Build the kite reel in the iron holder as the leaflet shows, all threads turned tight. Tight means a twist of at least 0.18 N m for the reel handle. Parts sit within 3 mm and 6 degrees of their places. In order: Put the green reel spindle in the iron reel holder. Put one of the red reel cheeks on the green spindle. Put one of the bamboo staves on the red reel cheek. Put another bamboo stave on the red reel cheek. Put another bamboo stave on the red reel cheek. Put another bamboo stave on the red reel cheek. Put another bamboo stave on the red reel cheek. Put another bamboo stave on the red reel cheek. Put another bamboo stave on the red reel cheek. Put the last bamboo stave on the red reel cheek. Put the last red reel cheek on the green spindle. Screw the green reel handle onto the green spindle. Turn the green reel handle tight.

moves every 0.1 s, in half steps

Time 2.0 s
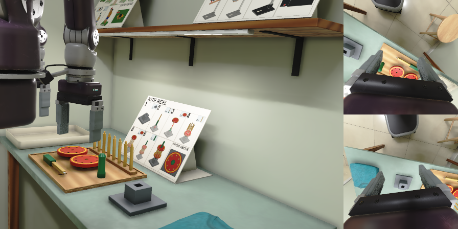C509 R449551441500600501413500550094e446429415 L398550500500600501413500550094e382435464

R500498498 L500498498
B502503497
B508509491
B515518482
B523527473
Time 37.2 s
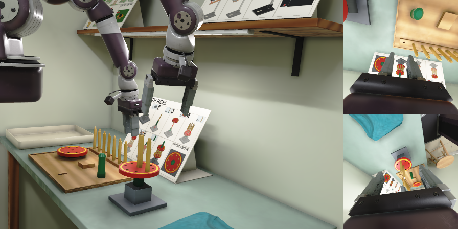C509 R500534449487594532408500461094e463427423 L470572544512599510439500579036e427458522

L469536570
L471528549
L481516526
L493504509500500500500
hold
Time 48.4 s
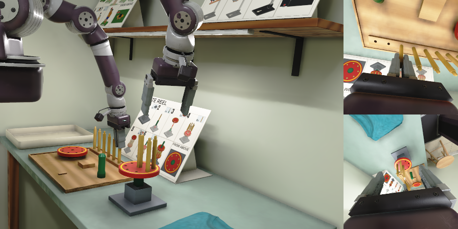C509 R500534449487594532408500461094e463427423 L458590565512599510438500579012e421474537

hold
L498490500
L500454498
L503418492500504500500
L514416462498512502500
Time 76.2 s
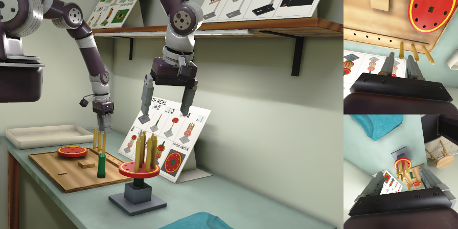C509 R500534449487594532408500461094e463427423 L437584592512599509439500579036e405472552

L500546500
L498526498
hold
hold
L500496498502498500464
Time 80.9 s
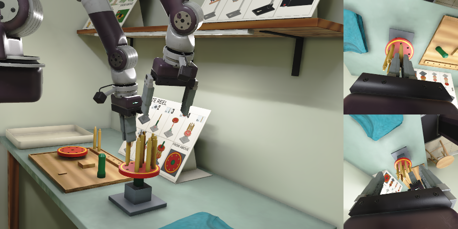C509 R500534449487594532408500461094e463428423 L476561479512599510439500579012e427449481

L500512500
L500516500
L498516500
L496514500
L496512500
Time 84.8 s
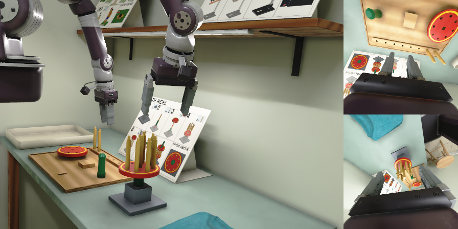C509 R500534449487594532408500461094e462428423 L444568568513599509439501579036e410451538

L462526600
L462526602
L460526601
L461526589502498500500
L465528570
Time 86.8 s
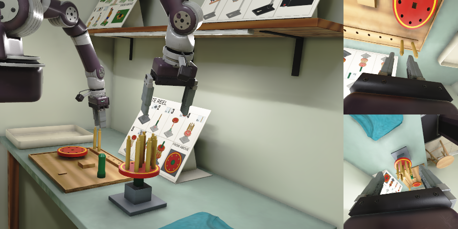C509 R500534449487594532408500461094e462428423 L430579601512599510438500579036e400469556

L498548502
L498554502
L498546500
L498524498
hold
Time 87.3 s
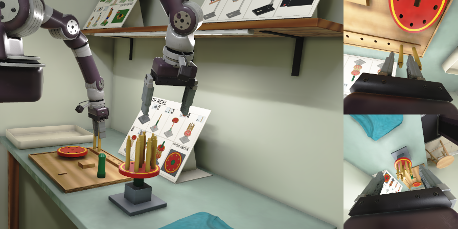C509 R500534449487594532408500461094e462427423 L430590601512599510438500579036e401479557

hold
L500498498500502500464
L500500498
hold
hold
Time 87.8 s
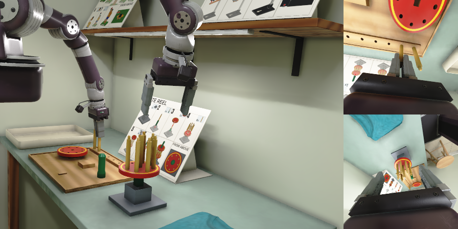C509 R500534449487594532408500461094e462428423 L430590601512599510439500579012e401479557

L498492498
L500454496
L503416490
L516420458
L531442426
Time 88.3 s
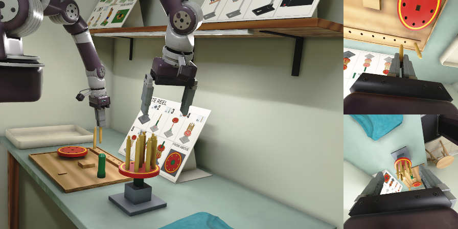C509 R500534449487594532408500461094e462427423 L433576595512599510439500579012e401466554

L539462409
L540470405
L540474405
L542472403
L540474403
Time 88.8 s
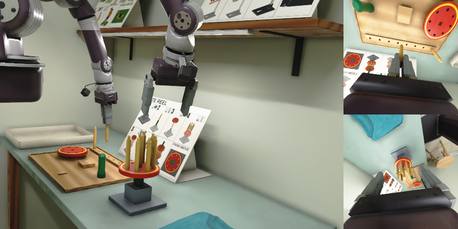C509 R500534449487594532408500461094e463428423 L444568570512599510439499579012e410453540

L540474401
L542474401
L542474403
L540474403
L540474403
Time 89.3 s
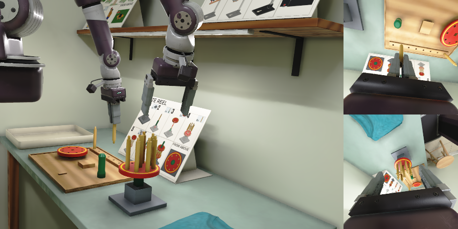C509 R500534449487594532408500461094e463428423 L456562543512599510439500579012e417445523

L540474403500500500500
L540474403
L540474403
L540476403
L539480408
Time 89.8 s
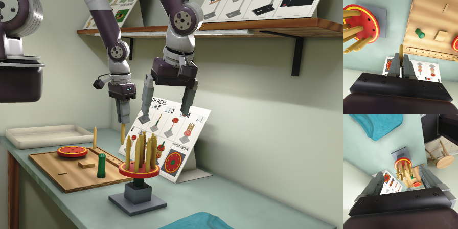C509 R500534449487594532408500461094e463428423 L468555517512599511439499579012e421442505

L537484414
L534488422
L531494430
L527500435
L522508441
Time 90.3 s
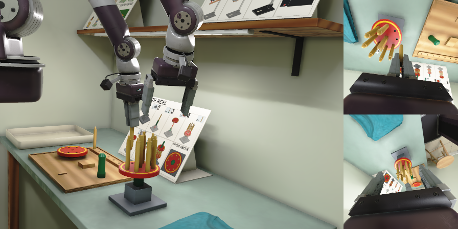C509 R500534449487594532408500461094e463428423 L477554497512599510439499579012e425443492

L514526462
L504540483
L500530496
hold
hold
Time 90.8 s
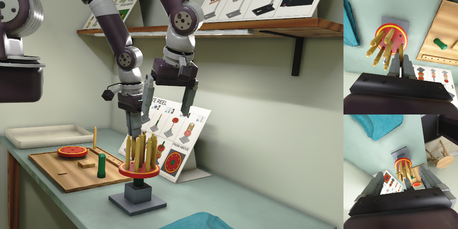C509 R500534449487594532408500461094e462427423 L479560494512599509439500579012e428449489

hold
hold
hold
hold
L496498502
hold
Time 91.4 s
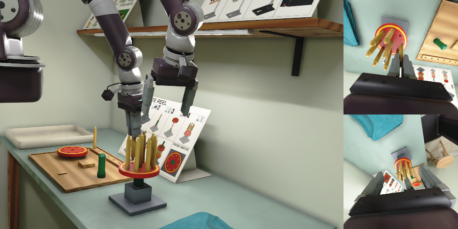C509 R500534449487594532408500461094e463428423 L478560494512599510439500579012e428449489

hold
hold
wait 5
L496504502
L496510504
L496514504
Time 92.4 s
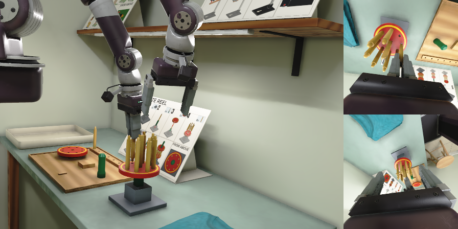C509 R500534449487594532408500461094e462428423 L478562494512599510439500579012e428450490

L496516502
L498514500
L498512500
hold
hold
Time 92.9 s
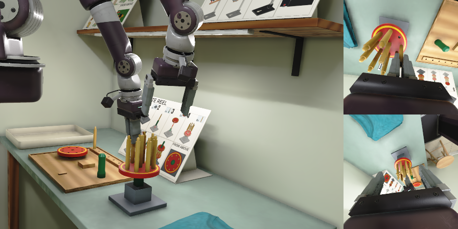C509 R500534449487594532408500461094e462428423 L478565494512599510439500579012e430453490

hold
hold
hold
L498498500500500500510
L498498500500500500508
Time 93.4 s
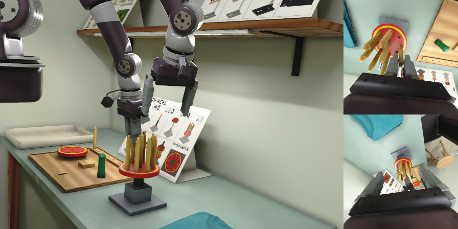C509 R500534449487594532408500461094e462428423 L478565494512599510439500579022e430453490

hold
hold
L496476500
L496436500
L493416509
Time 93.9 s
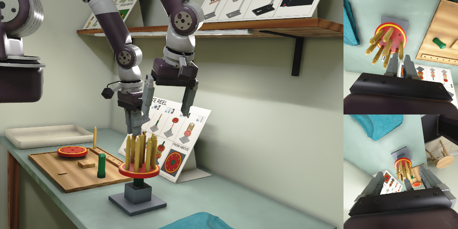C509 R500534449487594532408500461094e463428423 L478557495513599510439500579020e427448490

L485420526
L473446551500500500516
L462480578
L454504595
L452516598
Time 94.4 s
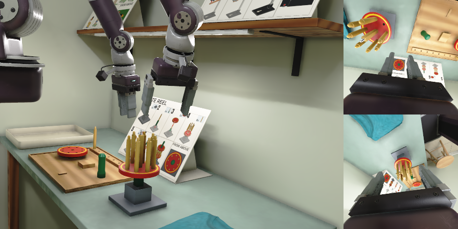C509 R500534449487594532408500461094e463428423 L469549513513599509439501579036e420438499

L452522598
L452526596
L452526596
L452526596
L452526596
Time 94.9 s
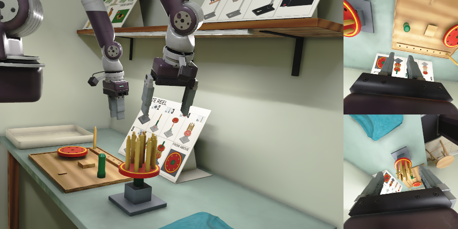C509 R500534449487594532408500461094e463428423 L457556539513599509439500579036e417440516

L454526597
L454526597
L454526597
L452526598
L452526598
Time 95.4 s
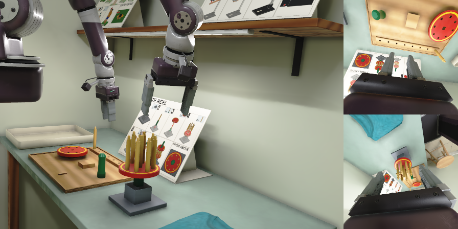C509 R500534449487594532408500461094e463428423 L445564565512599509439500579036e411447534

L452526598
L454526595
L452526598
L454526595
L454528597500498500500
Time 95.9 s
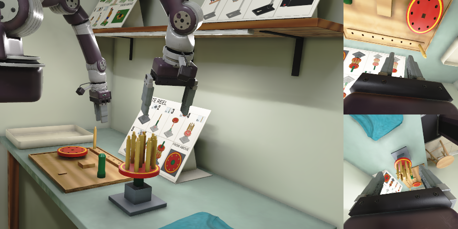C509 R500534449487594532408500461094e462427423 L433571592512599509439500579036e403458549

L454528597
L455528585502500500500
L459528567
L470520541
L486508518
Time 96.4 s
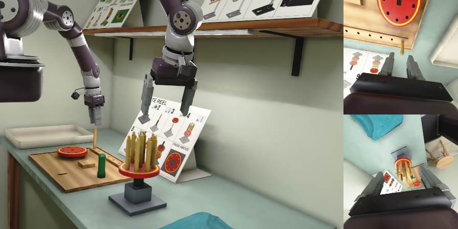C509 R500534449487594532408500461094e462427423 L423578610512599509439501579036e395472560

hold
hold
hold
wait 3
L500498498
L500498496
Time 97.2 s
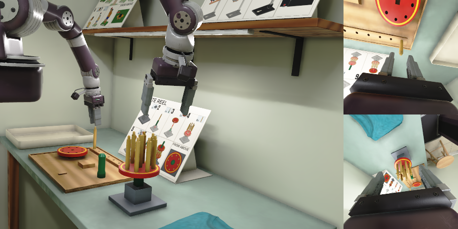C509 R500534449487594532408500461094e462428423 L423578610512599510439500579036e395472560

hold
L500498498
hold
hold
L498524500
L498548500
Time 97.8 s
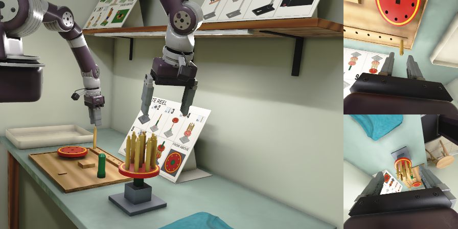C509 R500534449487594532408500461094e462427423 L423580610512599510439500579036e395474560

L498554500
L500546500
L500526498
L498506498
hold
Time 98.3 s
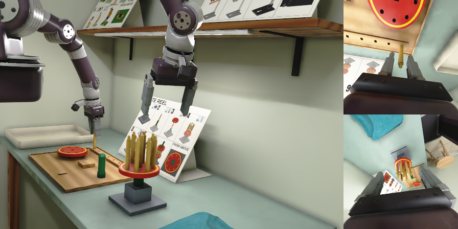C509 R500534449487594532408500461094e462427423 L423590610512599509439500579036e395483561

L498498498500500500464
L500498498
hold
hold
L500490498
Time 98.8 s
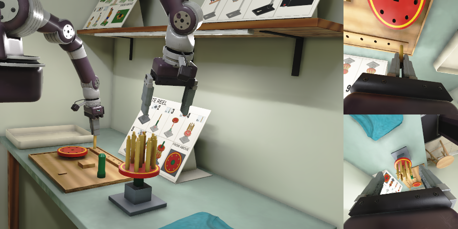C509 R500534449487594532408500461094e462428423 L423590610512599509439500579012e395483561

L500452496
L503414488
L515420454
L528446423
L536464406
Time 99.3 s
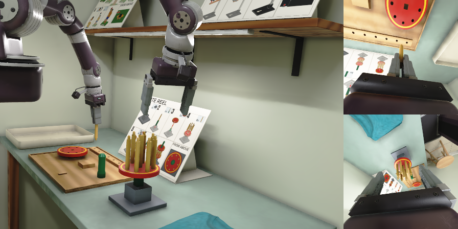C509 R500534449487594532408500461094e462428423 L427575601512599510439499579012e398465556

L542472397
L542476397
L540476399
L538476400
L538476398
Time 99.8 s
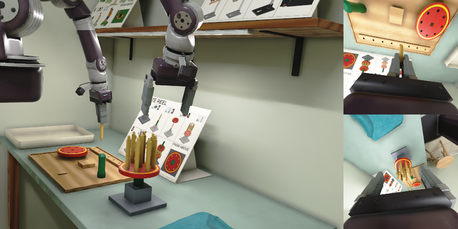C509 R500534449487594532408500461094e463428423 L438568574512599510439499579012e407452542

L540478397500500500500
L540478397
L540476397
L538476400
L538476400
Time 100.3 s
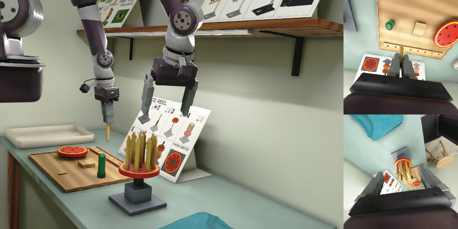C509 R500534449487594532408500461094e463428423 L449562547512599511439499579012e414444524

L538478400
L540478399
L540478397
L538478400
L538478402
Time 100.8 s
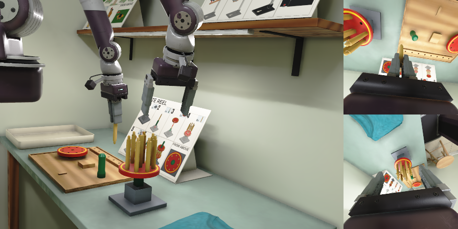C509 R500534449487594532408500461094e463428423 L461556520512599511439499579012e418440505

L538480402
L534486406
L530490417
L529494427
L525500431
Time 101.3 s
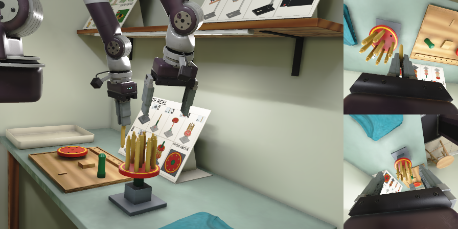C509 R500534449487594532408500461094e463428423 L470553496512599510439499579012e421441491

L524508437
L514528460
L504542483
L500530496
hold
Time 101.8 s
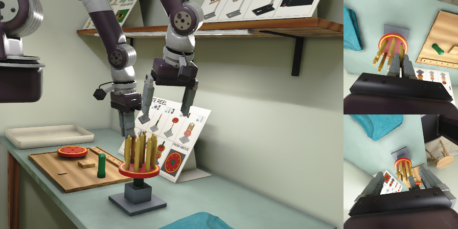C509 R500534449487594532408500461094e463428423 L474560487512599510439500579012e426448485

hold
L496498500
hold
hold
hold
hold
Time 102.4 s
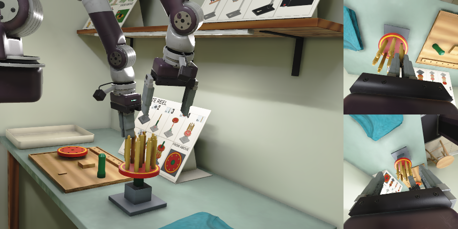C509 R500534449487594532408500461094e463428423 L474560487512599509439500579012e426448485

L496498502
hold
hold
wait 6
L498506500
L498512502
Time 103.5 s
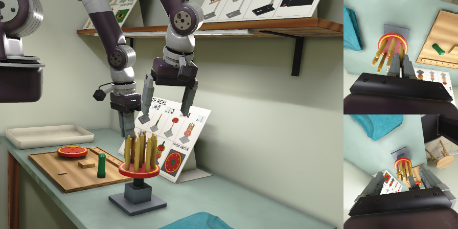C509 R500534449487594532408500461094e463428423 L474561487512599509439500579012e426448486

L498516502
L498518500
L496516500
L496510500
L498506500
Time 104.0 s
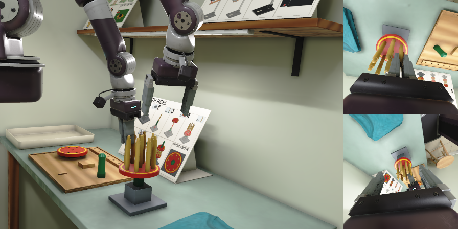C509 R500534449487594532408500461094e463428423 L474565487512599509439500579012e427451486

hold
hold
hold
L496498500500500500510
L496498500500500500508
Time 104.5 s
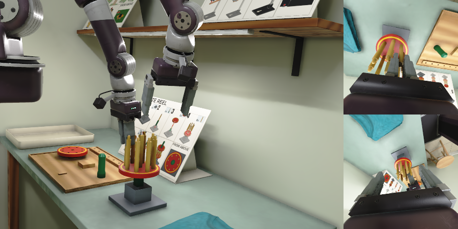C509 R500534449487594532408500461094e463428423 L474566487512599509439500579022e427452486

hold
hold
L498476500
L498438500
L496420500498498496500
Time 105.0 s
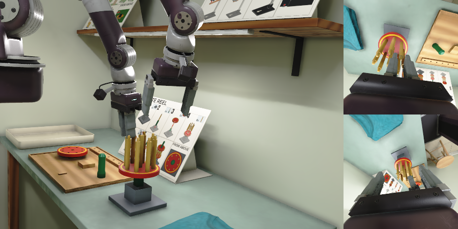C509 R501534449487594532408500461094e463428423 L474557487513599509439501579020e425447486

L490424505493492491500
L484454516486482483500
L477492533481470476500
L475516545483466472500
L471520551490468477500
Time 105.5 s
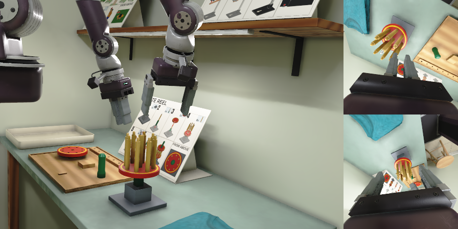C509 R500534449487594532408500461094e463428423 L469552495531595502425524562020e417437492

L471516551494472481500
L473514549498474482540
L476512543499478486540
L480512536499482490540
L479512530499486490534
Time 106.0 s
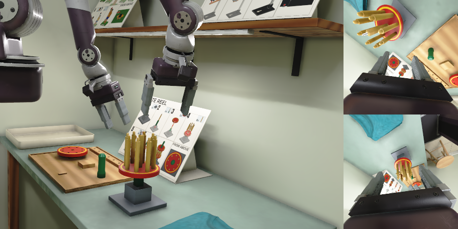C509 R500534449487594532408500461094e463428423 L464556506543590507418536544077e413440499

L481512526497486490500
L481512528499484490500
L477512533501484492500
L467518548499474486500
L453530571498462476500
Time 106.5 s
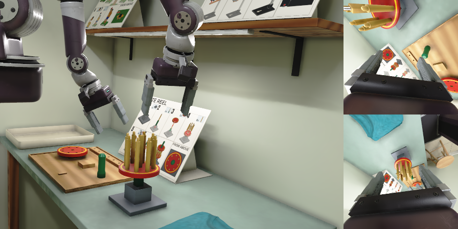C509 R500534449487594532408500461094e463428423 L457561517551585514416547527094e412444504

L442538582497456470500
L438536583496454466500
L440534577496454462500
L441532572498456460500
Re500498500 L437530571500458460500e425586530
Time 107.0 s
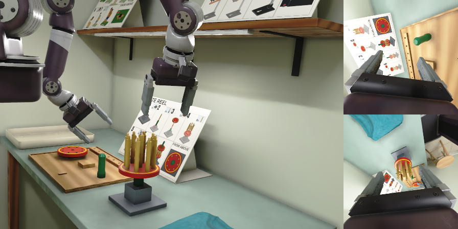C509 R500534449487594532408500461094e463428423 L441571539567566535432573492094e408462520

L431528572500460460500
L421524575504458459500
L416522577508456463500
L407524576511456467500
L399522573513456469500
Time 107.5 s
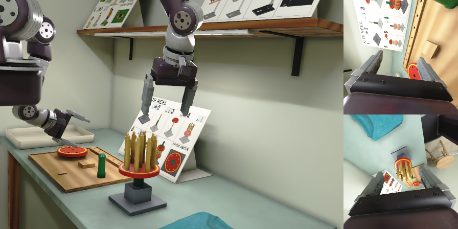C509 R500534449487594532408500461094e463427423 L419578560566539565468592477094e388486531

L394520565515456472500
L390520560518456476500
L412528543514466484500
L446538524509480491500
L475532509504490498500
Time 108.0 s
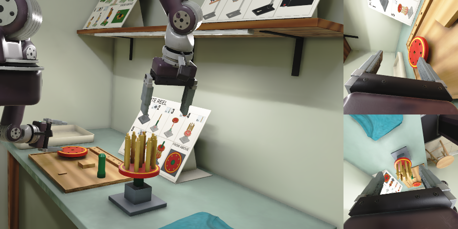C509 R500534449487594532408500461094e463427423 L398586572550520584490598482094e371506535

L492514501
hold
hold
hold
hold
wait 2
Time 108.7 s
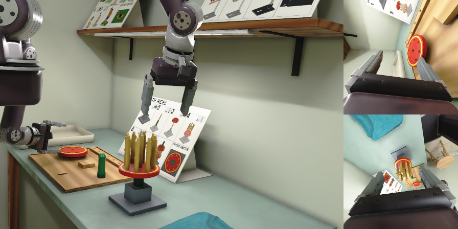C509 R500534449487594532408500461094e463428423 L397587572549521585489598482094e371508534

hold
hold
L500498498
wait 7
L498502498
L496522500500498498500
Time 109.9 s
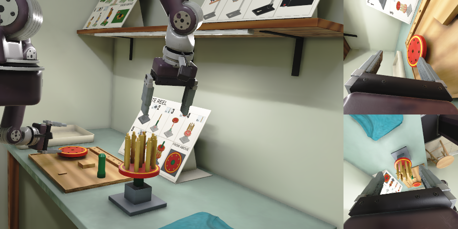C509 R500534449487594532408500461094e463428423 L397587571549521585489598482094e371508534

Re502500500 L492542503e497544506
Re504500500 L496540504e499540508
L501526508
L508512515
L512502519
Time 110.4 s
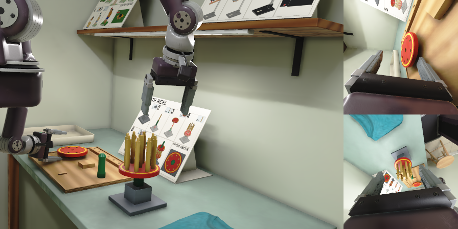C509 R500534449487594532408500461094e463427424 L398596574548520585491598482094e372516535

L510498519
L508498517
L505498510
L502498504
hold
